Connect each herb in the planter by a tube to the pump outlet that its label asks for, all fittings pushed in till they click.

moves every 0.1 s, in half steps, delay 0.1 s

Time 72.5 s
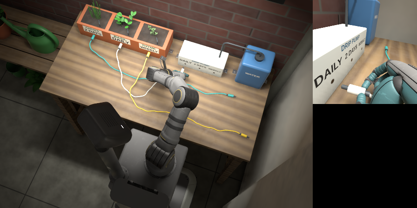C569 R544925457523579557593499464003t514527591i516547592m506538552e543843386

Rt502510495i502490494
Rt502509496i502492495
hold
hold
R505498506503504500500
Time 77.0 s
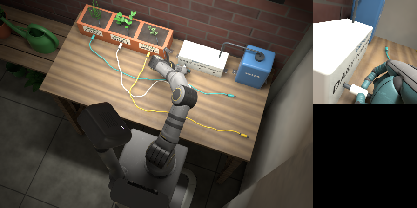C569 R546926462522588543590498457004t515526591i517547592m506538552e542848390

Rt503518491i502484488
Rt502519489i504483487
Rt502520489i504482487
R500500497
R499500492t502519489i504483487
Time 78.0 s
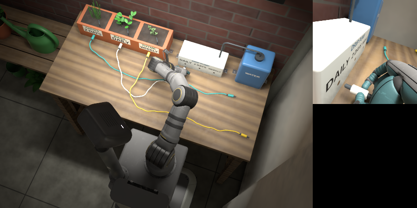C569 R546925460522587543590498457003t516527591i515547592m506538552e542846389

Rt500507496m500500501
R501500498497502500500
Rt501508496
Rt501509496i500491494
R500500500500500500500
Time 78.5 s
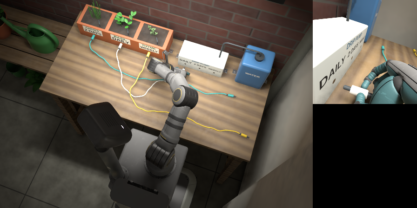C569 R545926458523588542590498457004t516526591i517547592m506538553e542846389

R502498501506498499500t501510496
R501498506512496497500
R504496508519496494500
R504498511523494492500
R506498512520496493500
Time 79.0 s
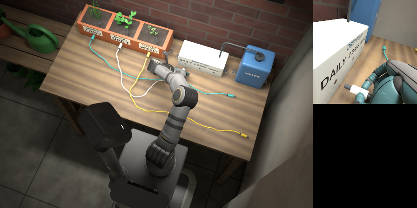C569 R545925459523585547591499458004t516526591i515547592m506538553e542845388

R505498514e503506502
R505498514
R505498514
R506500512501500498500
R506498512
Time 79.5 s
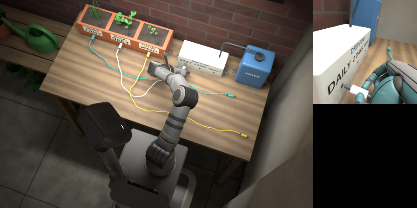C569 R546925462525580555591499460004t516526591i515547592m506538553e542846388

R504500511
hold
Rt501512494i502489493
Rt502514493i503487491
Rt502516491i503485489
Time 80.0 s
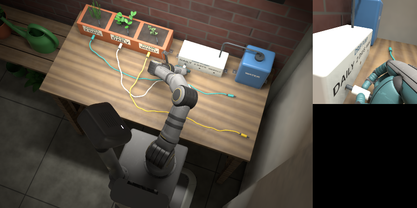C569 R547925463525580555591499460004t515526591i516548592m506538553e542847389

Rt503517491i502484488
Rt503518490i503483487
Rt503520489i504482486
hold
R505498504
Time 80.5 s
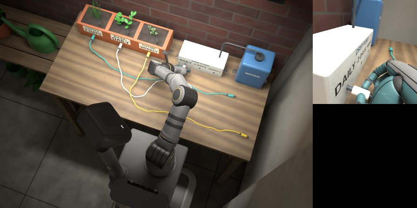C569 R547925464525579555592499460004t515526591i516548592m506538553e542847389

R504498508t503519489
R504498511
R504500515
R505500516
R506500519
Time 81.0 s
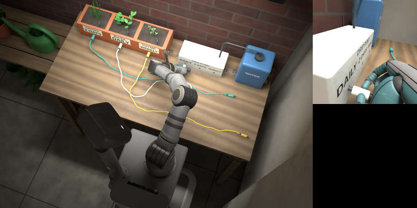C569 R547925465525579555592499460004t515526591i516548592m506538553e542847390

R507498518t504518490i504483487
R507500520
R507500520
R506500519
R505498516
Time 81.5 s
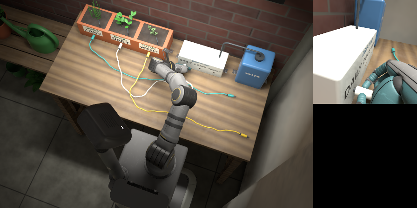C569 R548925467525580555591499460003t514527590i515548592m506538553e541849391

Rt505518490i505482486
hold
hold
R502498507t502510496i502489494
R502498504t500501500i500499500
R502500501t500499500i499501500
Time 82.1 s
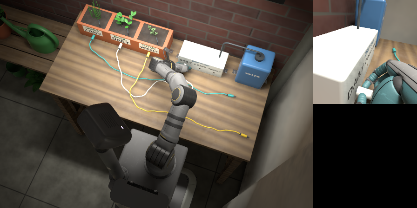C569 R548925468525580555591499460003t513527590i516548592m506538553e541849391

R500500497t501498500i499502500
R495502486t501497500i500502499
R490500473t500497500i500502500
R486502465t500496500i499504499
R486502462t500499500
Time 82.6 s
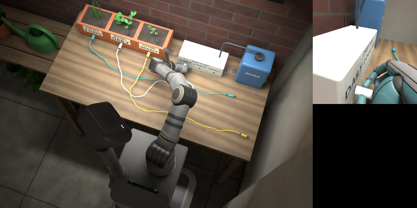C569 R548925466525579555591499460008t513524590i515551592m506538553e541848390

R490504473t500501500
Rt501502500i500502500m500499504
Rt501501500i500501500m500498506
Rm500498506
Rm500500505
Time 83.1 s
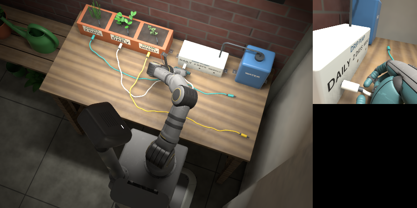C569 R546926461525579555592499460009t514524590i515555592m506537556e542846389

Rm500500504
Rt501505500i501495500
hold
Ri500495500
Ri500495500
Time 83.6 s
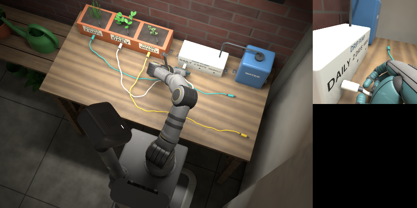C569 R546926461525579555591499460004t515527590i515552592m506536562e542846389

hold
Rt500501500i500499500
Rt500502500
Rt500502499i501495498
Rt501509495i502488493m500500498
Rt501510495m500500497
R502498501t501508496i501490495
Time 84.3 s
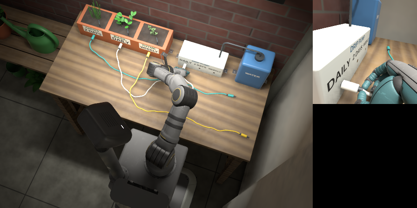C569 R546926461525579555591499460000t515530590i517547592m506536561e542846389

R501498506i498491495m500500497
R501498508t500509496i498490494
R502500511t501507497i500491495m500500497
R504500515t501506497i500492496
R503500522t501507497m500500497
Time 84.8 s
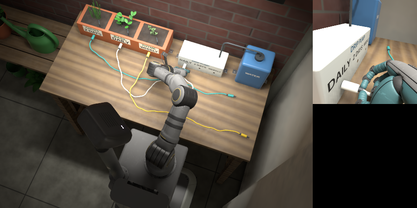C569 R546926461525580555591499459000t515531590i520546592m506536557e542846389

R504500525t501508496
R504502521i501491495m500500498
R504500521t503509496m500501498
Rt503509496i502490495
Rt503511495i502488494m500501499
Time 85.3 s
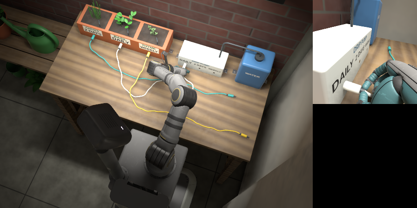C569 R546926463526580555591499459000t513531589i516546591m506537554e541847390

Rt504513493i503486492
Ri503485492
hold
Rt504513493
R504500518t504512494i503486493
R503500512t503504498i501495497m500499503
R502500507t502493501i499507501m500498506
R502500501t501487503i498513501m500500506
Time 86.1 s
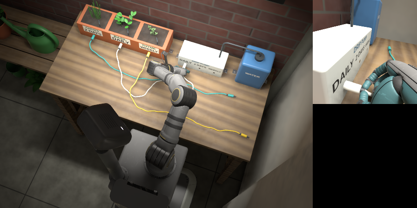C569 R546926463526579555591499459000t513531589i516547590m506537554e541847390

R501494496t501485503i498514502m500500505
R500482493500504500500t500491501i498511501m500500505
R499464484500510500500t500497499i500503500
R502442477503516500500
R515434464504522498500e503466472
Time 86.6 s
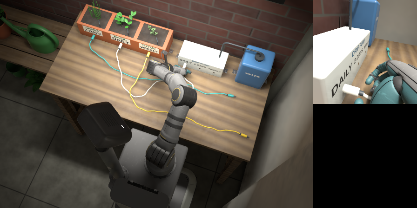C569 R546922462527579555590499457018t514518591i514562591m506536562e541845389

R543442443506530495500i500499500e515462464
R571464426506534495500
R592490414506538495500
R602510411506538495500
R603524410506538495500
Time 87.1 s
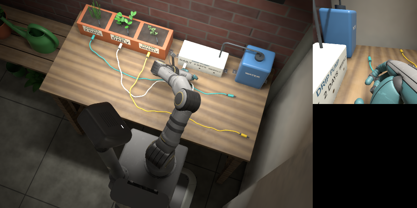C569 R557914449540576551579499439017t514518590i514560591m506536563e544838382

R600532410508536493500
R592538414506536495500
R581538423506532495500e533510482
R563534437504528495500
R546528452502520497500
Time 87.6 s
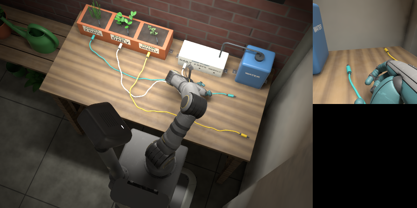C569 R577921432555572543562500421017t514518590i514560591m506536563e550837376

R526516472
hold
hold
hold
R517510510500502500500
R536520519500504500500
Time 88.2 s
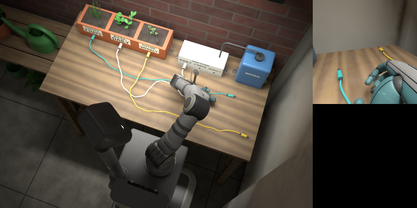C569 R581923427558571540556500417017t514518590i514560591m506536563e553838375

R548532526500506500500
R546536525
R534536518
R520536510
R503526490
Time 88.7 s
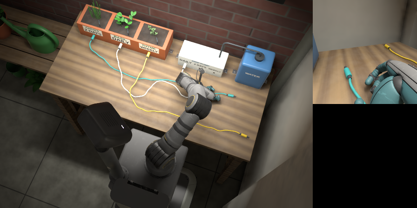C569 R589929431560571538554500416017t514518590i514560591m506536563e555844378

R492514471
R481504446
R476500429
R471498418e501466466
R473496417
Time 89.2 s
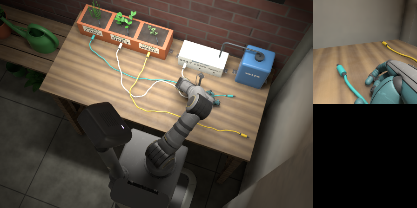C569 R587932425560571538554500416017t514518590i514560591m506536563e556843377

R475482426
R483466442500504500500
R495460466500514500500
R506466485500526500500
R512478497498538499500
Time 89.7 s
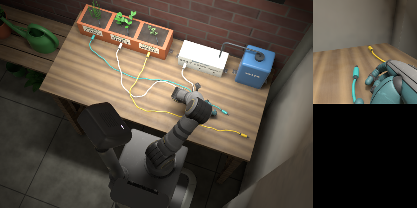C569 R583928411560570538553500415017t514518590i514560591m506536563e554835370

R513486502498544499500
R510492503498548499500
R512494501500548497500
R512496501501548498500
R514496501500548497500
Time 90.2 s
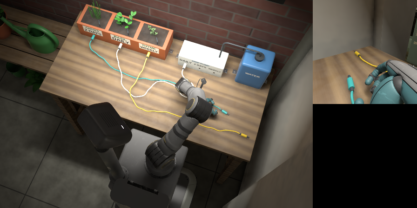C569 R585925410569570518525500403017t514518590i514560591m506536563e555839373

R513496502501548498500
R513498502500548497500
R514498501501546498500e516540519
R514498501500546497500
R513496500501540498500
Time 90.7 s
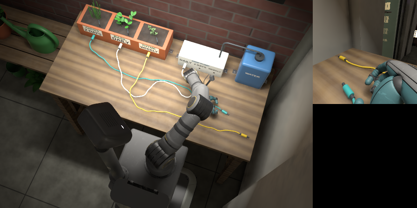C569 R588924409572569494492500400017t514518590i514560591m506536563e557846378

R512496501500536500500
R507498500500528500500e496516515
R507498500500520500500
hold
hold
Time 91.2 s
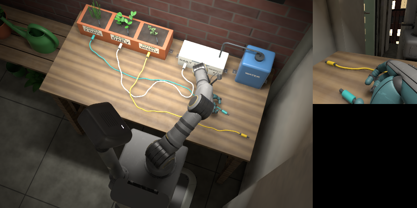C569 R590924409569569476468500405017t514518590i514560591m506536563e558851381

hold
hold
R506506499501508498500
R512514497502514497500
R518522496505522496500
R522526494505524496500
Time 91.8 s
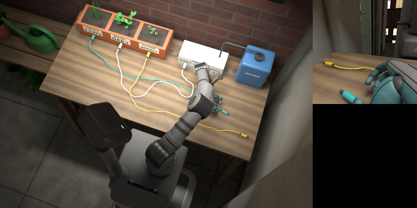C569 R591924409568568474463501407017t514518590i514560591m506536563e558852381

R520524493505520496500
R518524493504516498500
R515526494
R513526492
R509520494
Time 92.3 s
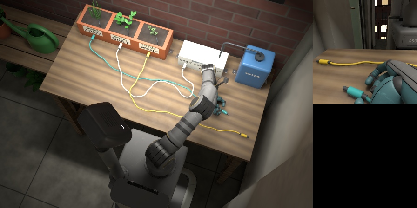C569 R595930407566568467451505413017t514518590i514560591m506536563e560858382

R505510496
hold
hold
Rm499501500
Rt500505500i500495500
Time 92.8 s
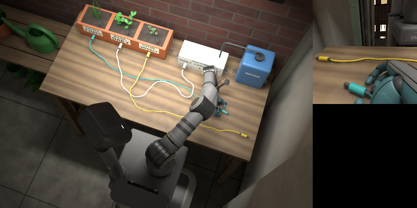C569 R596932407565568467451505413017t514518590i514560591m506536563e561859382

hold
Ri501495500
Ri501495500
Rt501502500i501495500
Ri500495500
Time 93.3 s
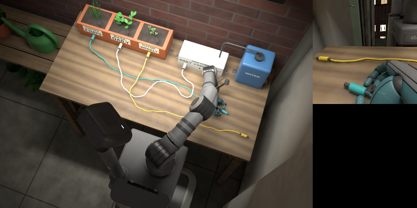C569 R596932407565568467451505413010t514523590i515555592m505537562e561859382

Rt500503500i500495500
Rt500503500i500495500
Rt500503500
Rt500503498i501496497
Rt501514492i503486490m501500498
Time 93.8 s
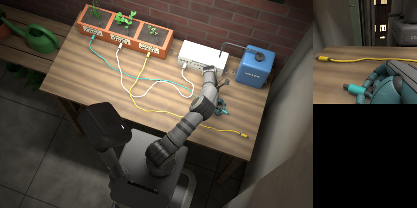C569 R596932407565568467451505413005t515526591i515549592m505537562e561859382

Rt504524484i506478481m501500497
R500496500500498500500t504528480i506475478
R501488498499492502500m500500497
R498478499499484502500t504527481m500500497
R498464499498476503500t504524484i506476481
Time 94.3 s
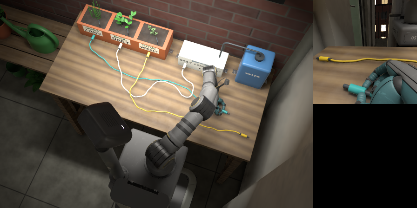C569 R596932407566568467452505412002t515528590i515549592m506537559e561859382

R492454504498466503500t503520487i505478484m500500497
R486446509498460503500t502516491i504481488
R474448518498454503500t501512493i503485491m500500498
R465458526496452505500t501508496i502490494m500500498
R458470536496452505500t501506497i502491495m500500498
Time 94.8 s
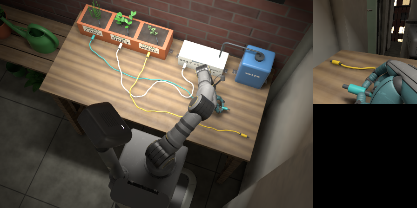C569 R594923408570569482473502404002t515528591i515548593m506537555e558848379

R454484541496452505500m500500498
R453492542496452505500m500501498
R450496543496452505500t501509496
R451498541496452505500i501490494
R450498543496452505500
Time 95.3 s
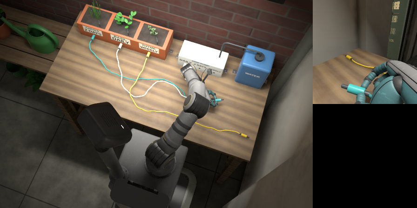C569 R585919417570571505507500400003t515527591i517548593m506538552e553841378

R453500542498450506500t501510495
R452500544498450506500i499489493
R453500542498450506500t502511495
R452498544498452503500
R453500542498452503500
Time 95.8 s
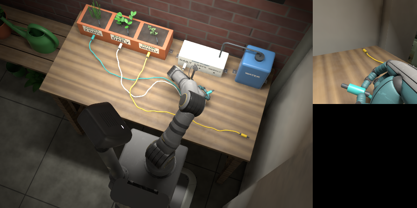C569 R575919426562574527541499409003t514527591i515548593m506538552e548838378

R453500545498452503500t502512494
R458502546496452505500
R461504548496450505500i503488493
R470508553496450505500t502513494
R478514556498450506500t502513493i503487492e506504499
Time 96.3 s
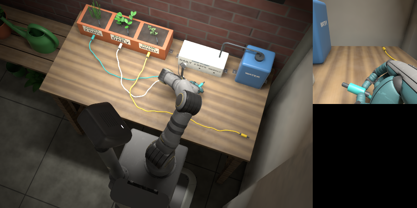C569 R565920436548576544569498428003t515527591i515548593m506538552e545835378

R491518558498452506500
R501522556498456506500t502514493
R507522548498460503500t502515492i503485490
R511518538499468502500t502517491i503484489
R511514526499476502500
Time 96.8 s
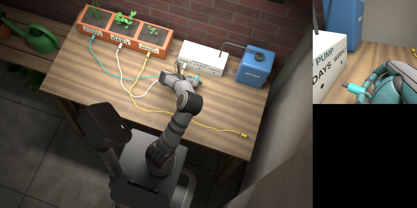C569 R562924448529578555589500454003t515527591i515548593m506538552e546836378

Ri503484489
hold
R502500501
hold
hold
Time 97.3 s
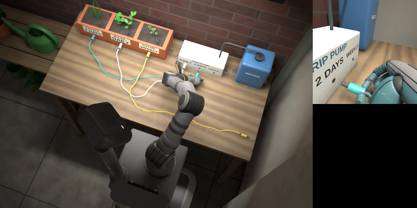C569 R563926451522579557593500464003t515527591i515548593m506538552e547837378

R504498508497496500500
R506496515496492502500t502516492i503485490
R508496519
R507498518
R506500515
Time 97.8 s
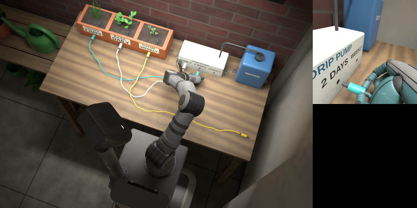C569 R563925453520580556594500467003t515528591i516548593m506538552e548837378

R505500514
R506500512
R506498512
R506498509
Rt503515492
